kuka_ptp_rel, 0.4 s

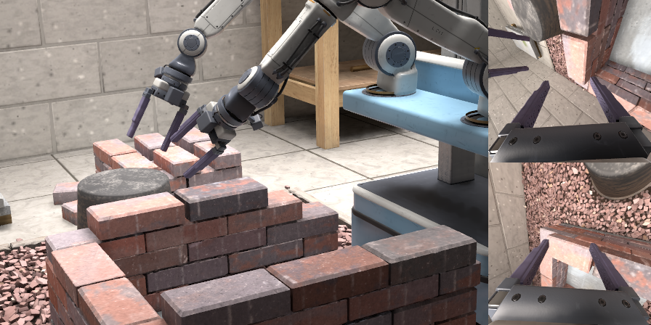R joints 13 41 91 18 19 -119, 871 -296 420, 50 -1 -86, -86 -2 -50, 80. L joints -17 48 89 91 28 -52, 860 -105 425, 45 -62 -64, 0 72 -69, 80. Torso joints 174. Camera 1441 1455 891, -40 -87 -28, -90 43 -4

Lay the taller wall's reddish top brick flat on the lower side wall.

END
